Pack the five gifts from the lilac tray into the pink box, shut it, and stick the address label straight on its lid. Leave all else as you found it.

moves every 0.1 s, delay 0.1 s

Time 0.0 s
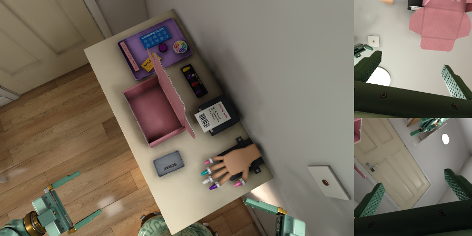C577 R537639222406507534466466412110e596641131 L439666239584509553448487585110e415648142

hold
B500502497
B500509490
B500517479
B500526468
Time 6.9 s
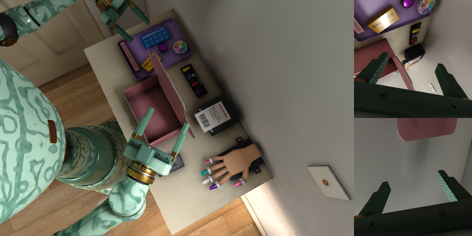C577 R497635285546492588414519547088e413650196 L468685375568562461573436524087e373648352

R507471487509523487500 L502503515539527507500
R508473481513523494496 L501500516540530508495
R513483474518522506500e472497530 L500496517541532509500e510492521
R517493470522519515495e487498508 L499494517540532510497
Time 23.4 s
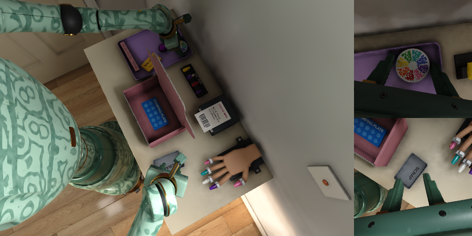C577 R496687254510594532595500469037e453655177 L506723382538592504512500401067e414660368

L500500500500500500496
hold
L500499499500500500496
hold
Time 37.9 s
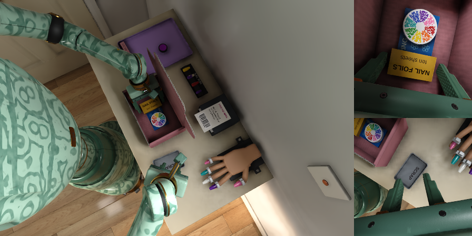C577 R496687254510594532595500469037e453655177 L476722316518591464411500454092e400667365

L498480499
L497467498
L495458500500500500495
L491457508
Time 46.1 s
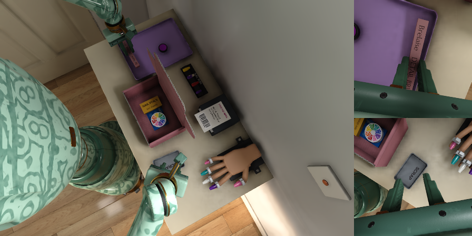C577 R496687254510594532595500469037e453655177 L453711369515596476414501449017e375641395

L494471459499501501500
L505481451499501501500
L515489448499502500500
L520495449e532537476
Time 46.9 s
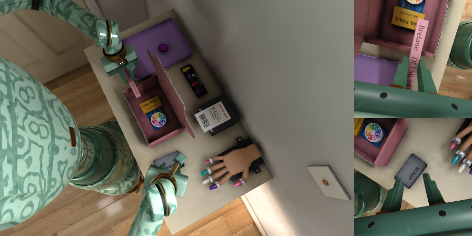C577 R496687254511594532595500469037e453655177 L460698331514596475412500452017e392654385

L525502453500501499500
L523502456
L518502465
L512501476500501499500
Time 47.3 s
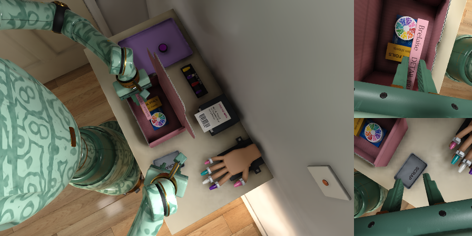C577 R496687254510594532595500469037e453655177 L470700311514596475412500453017e408662370

L505500488
hold
hold
hold
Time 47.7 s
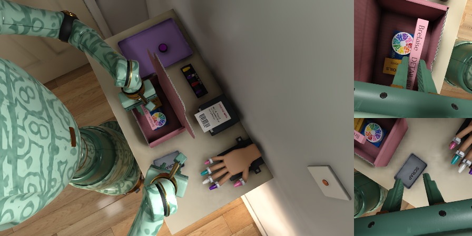C577 R496687254510594532595500469037e453655177 L474700304514596475411501454017e412663365

hold
L501507501
L503516502e494505494
L504524502e493507492
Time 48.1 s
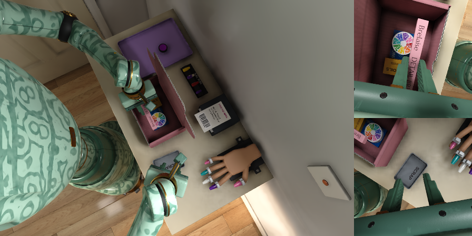C577 R496687254510594532595500469037e453655177 L474702305514596475411501454017e412663364

L505528503e493506493
L504525503
L503517502
L501513501
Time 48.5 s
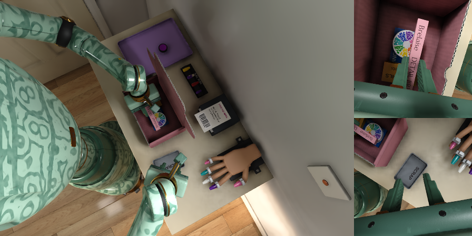C577 R496687254510594532595500469037e453655177 L476713306514596475411501454017e409666361

L500512500
L500511500
L500510500500500500513
L500506500
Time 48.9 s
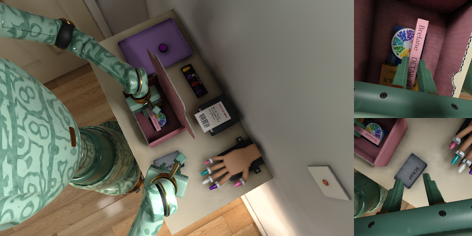C577 R496687254510594532595500469037e453655177 L476718306514596475411501454019e408667360

hold
hold
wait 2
L499490500
L497478499
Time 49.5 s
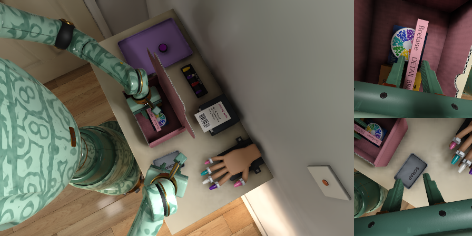C577 R496687254510594532595500469037e453655177 L476719306514596475411501454030e408667360

L496465499
L494457502500499500503
L490460515500493500500
L486471531499486500500e484491526
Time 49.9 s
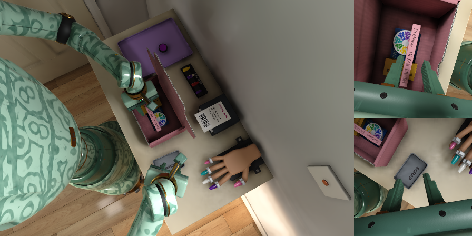C577 R496687254510594532595500469037e453655177 L474703307515596475412501452033e410664364

L483483543499482500500e470491530
L482491550499479500505e463487532
L481494553500478499500e459483532
L482496554500478499504e459480531
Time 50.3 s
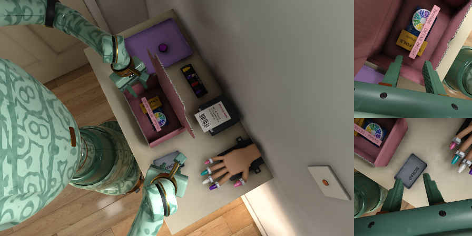C577 R496687254510594532595500469037e453655177 L467696325523595479429501430038e399660376

L486498555499476499500e462478527
L491501555499474499504e466479521
L499505554500474499500e475483513
L508509553500475499500e485490507
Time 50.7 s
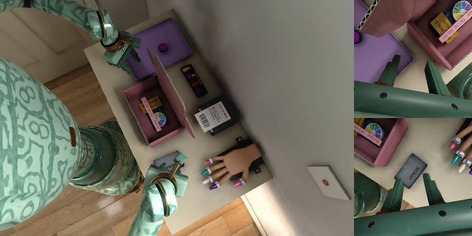C577 R496687254510594532595500469037e454655177 L462696349531594487458501409046e382651388

L517515550500476499500e497500499
L525519547500477499506
L531521541500478499500
L532521534500480499500
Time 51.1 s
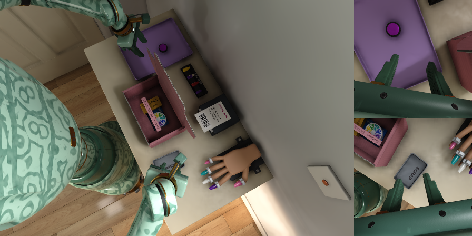C577 R496687254511594532595500469037e453655177 L470703370534594497492500400052e380650388

L527517525501484499500
L519512516501489499500
L510506507
hold
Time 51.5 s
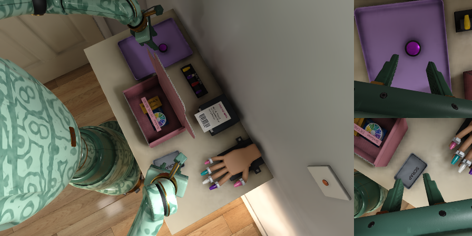C577 R496687254510594532595500469037e453655177 L480709380535594505513500401052e388655384

hold
hold
hold
L505507501
L510514501
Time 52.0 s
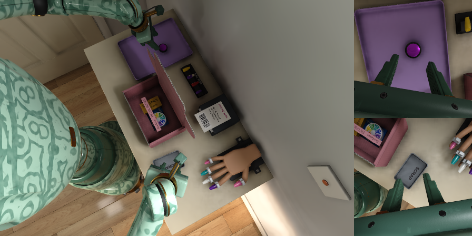C577 R496687254510594532595500469037e453655177 L481710380535593505513500401052e389655383

L513519501
L512520502
L508517501
L504513501500499499496
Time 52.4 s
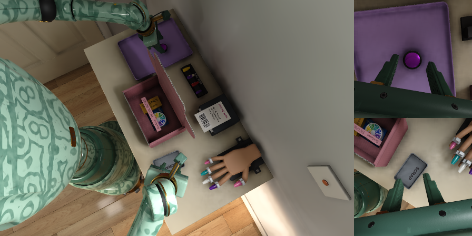C577 R496687254510594532595500469037e453655177 L486718381535594505513500401052e394658379

L502512500
L500511500501500500496
L500506500
L499502500500500500496
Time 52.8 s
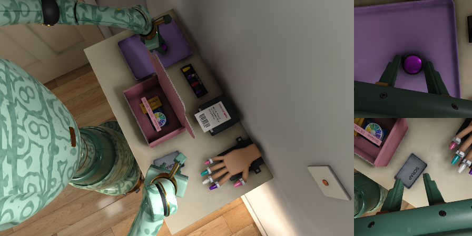C577 R496687254510594532595500469037e453655177 L487723381535593505513501401044e396660377

hold
L500499500500500500496
L500499500
L500500499500500500496
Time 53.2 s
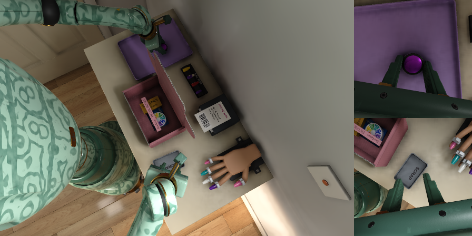C577 R496687254510594532595500469037e453655177 L487723381535593505513500401038e396660377

hold
hold
hold
L499490500
L498479499
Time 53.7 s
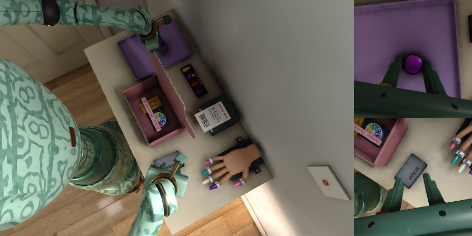C577 R496687254510594532595500469037e453655177 L487723381535593505513500401038e396660377

L491470497
L482465493
L469466488500499500500
L460471483500498500500e465490512
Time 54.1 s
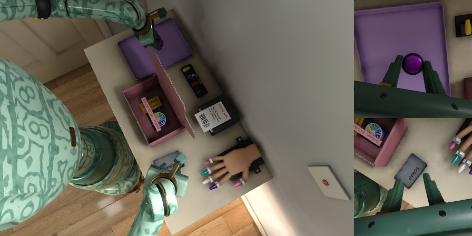C577 R496687254510594532595500469037e453655177 L482710379536593506514501401038e391657381

L460476474499498501500e468492507
L466479465499498501500e477496502
L480484456e493507492
L494491449500498501500
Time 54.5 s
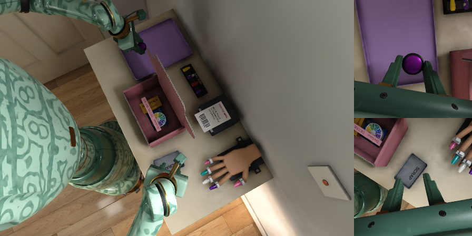C577 R496687254510594532595500469037e453655177 L466700366536593507516501401038e378653385

L507496446500498500500
L515499446500498500500
L518501447
L519501448500499500500
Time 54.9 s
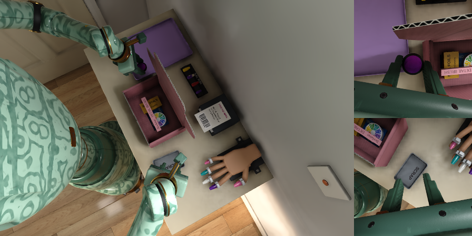C577 R496687254510594532595500469037e453655177 L470699344535593508519501402038e386663374

L519501450
L518501453500499499500
L514501463
L509501475499499500500
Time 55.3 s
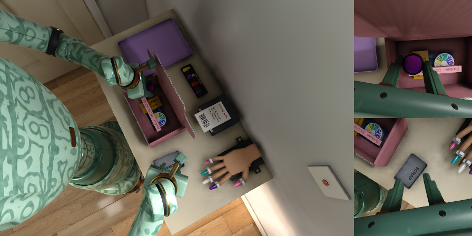C577 R496687254510594532595500469037e453655177 L478700323535593508521501402038e398671356

L505500487499499500500
hold
L499500500
hold
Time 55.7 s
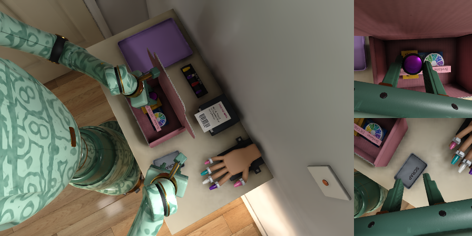C577 R496687254510594532595500469037e453655177 L480700318535593508522500402038e402672350

hold
hold
L501507501
L502516501
L503524501
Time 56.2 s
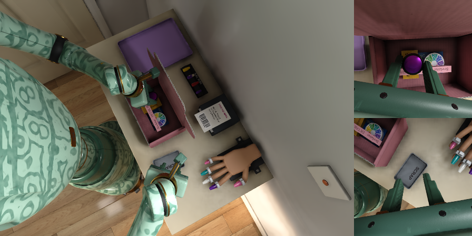C577 R496687254510594532595500469037e453655177 L480701319535593508522500402038e402672350

L504528502
L503524501
L502518501
L501514500
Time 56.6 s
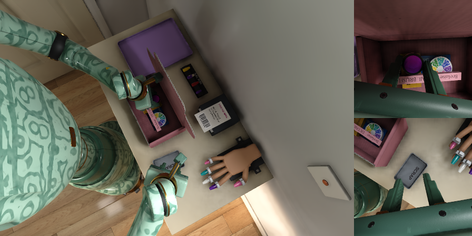C577 R496687254510594532595500469037e453655177 L481712319535593508522500402038e401671353

L500512501
L500511500e501498504
L500510500500500500513
L500505500
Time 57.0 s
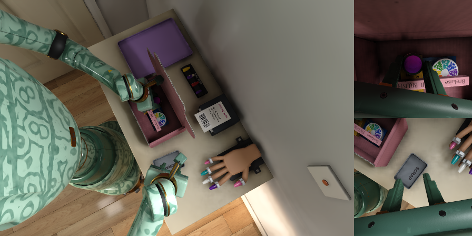C577 R496687254510594532595500469037e453655177 L482717319535593508522500402038e401671354

hold
hold
hold
L500500500
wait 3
R500497500e503493496 L500497500e497500495
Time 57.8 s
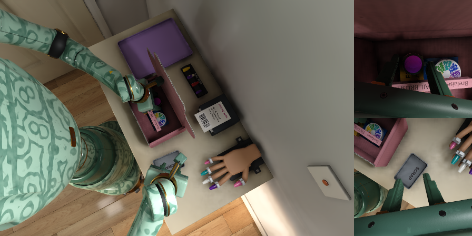C577 R496687254510594532595500469037e453655177 L482719319535593508522500402051e402671354

R500491500e509478490 L500490500e492498486
R500482500e512464488 L500482499e488492478
R499476500e512458489 L499476499e487487475
R499472500e511457490 L499473499e488485473
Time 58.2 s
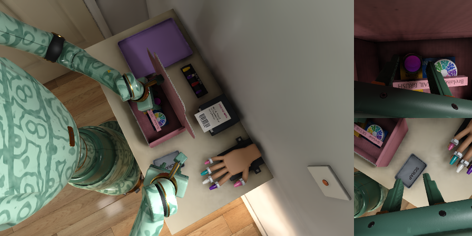C577 R497683254511594532595500469037e457646174 L482715319535593508522500402051e399669349

R500475500e507463493 L500475500e490484476
R500479500e504468495 L500479500e492482480
R500480500500500500500e503469496 L500480500e493482480
R500481499e503469496 L500481500e492482477
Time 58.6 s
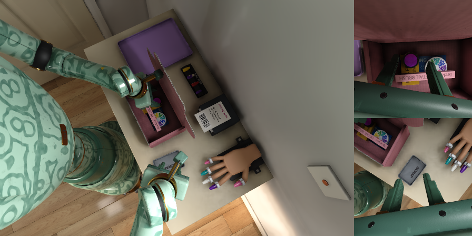C577 R496673254510594532595500469037e460630172 L482704319535594508522500402051e395662339

R499486500e501472497 L500486500e493481477
Re502482498 Le493489479
R500499500
hold
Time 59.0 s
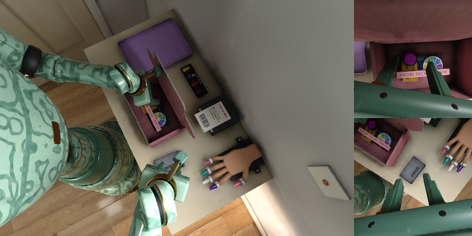C577 R496667254511594532595500469037e461619171 L482699319535594508522500402051e392655329

hold
hold
R503500503502497500500 L497494504500505500500
R508503508504492500497 L494488509500510500496
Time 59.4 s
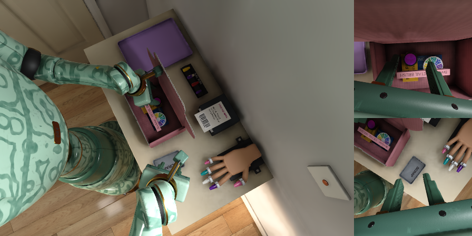C577 R496667254511594532595500469037e462619170 L482699319534594508522500402051e392656329

R513505514507486501500 L491480515501516501500
R517506518510482501500 L488474520501522502496
R520507519511479501500 L485470524500525502500
R521508520512477501495 L484469525500527502496
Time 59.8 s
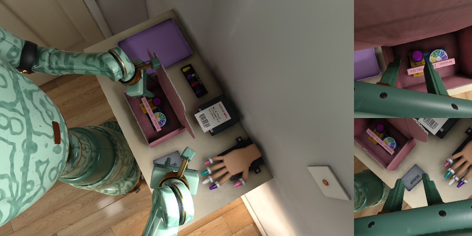C577 R502669259502591542599503487034e463621174 L478691325534594501499502400042e389656336

R521508521512477501500 L485470525501528502500
R521508520512477500500 L487471524501528503497
R520507519511478500500 L488473523501527503500
R518506517511480500500 L490475523501527503497
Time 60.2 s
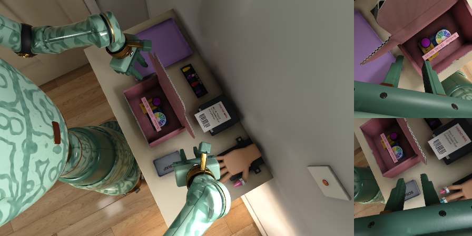C577 R511673268484582555598504522029e468624187 L472678335530595489460502408035e388654348

R514505513508485500500 L494475529500526502500
R509504508505490500500 L499475534500525502496
R504502504502494500500 L507484531500524502500e520481531
L514496523501523502500e523488514
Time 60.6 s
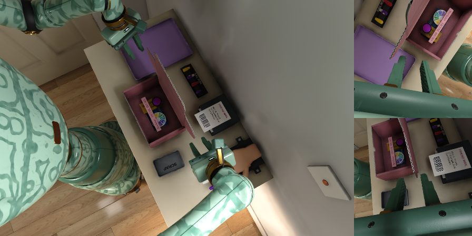C577 R517675274470574560590501544029e473622204 L469668347521596481429502430028e393647365

R500500499500500499500 L515505513501519502500e521494502
L512508506500513501500e516498496
L507505502500507500500
L502501501
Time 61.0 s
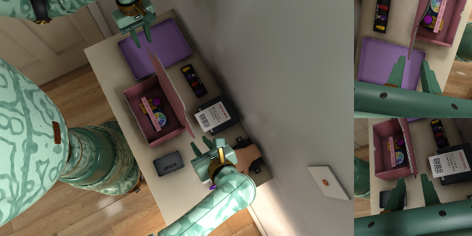C577 R518675274469574559589500546029e473622205 L475669354512596476412500453028e401644367

hold
hold
R497506505500500500494 L501508498500499500495
R495512510 L503517495
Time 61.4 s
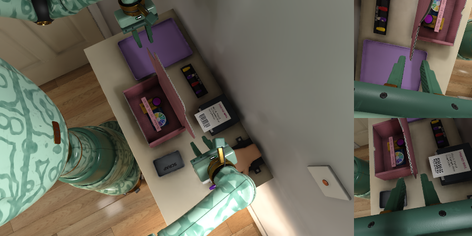C577 R518675274469574559589500546029e473622205 L476669354512596476411500455028e402644367

R492518515500500500495 L503524493500500500492
R491520517 L504526493e500510478
R492518515500500500496 L504525493501500500496e500509480
R493514512 L503520494e500506486
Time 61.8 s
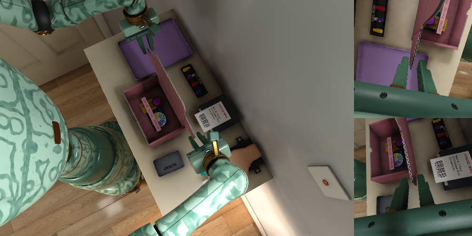C577 R515682280469574559589500546018e472624210 L477678352512596476411500454017e402647360

R496509507 L501511497e499503493
hold
hold
R499499499500500500494 L500499500500500500495
